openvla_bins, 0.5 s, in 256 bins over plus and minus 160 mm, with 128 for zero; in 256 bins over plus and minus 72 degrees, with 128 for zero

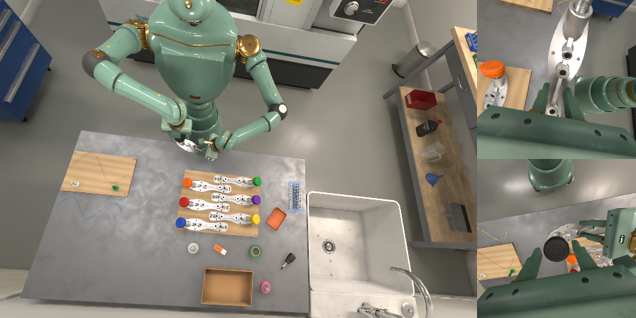R -255 -99 975, -14 33 93, 99 7 12, 59. L -187 -41 1098, -69 16 71, 15 -92 35, 27. Base. Camera 1151, 14 -34 -93

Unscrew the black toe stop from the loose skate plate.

127 129 130 113 162 226 137 128 128 128 128 128 128 1 128 128 128
